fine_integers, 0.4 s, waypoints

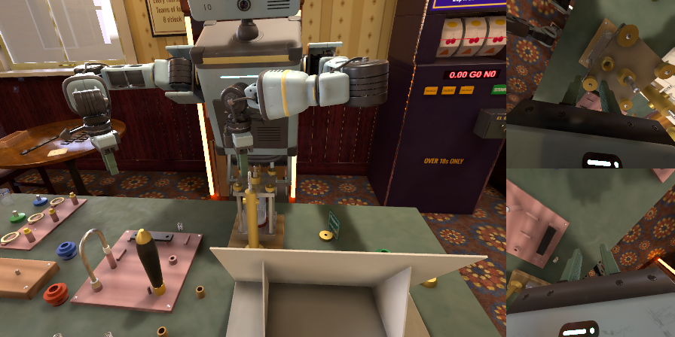R 346 -418 961, 0 0 -100, -65 -76 0, 34. L 344 2 968, 0 0 -100, 93 36 0, 34. Base. Camera 1042 137 1346, -87 -13 -47, -12 99 -5
34625,-41815,96137,29424,-10964,-3,3418,34395,165,96812,-17732,-25896,-13,3416,0,0,0

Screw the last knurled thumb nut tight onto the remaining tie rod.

34611,-41782,96114,29423,-10964,-3,3418,34404,159,96810,-5223,-30950,-4,3416,4,2,0
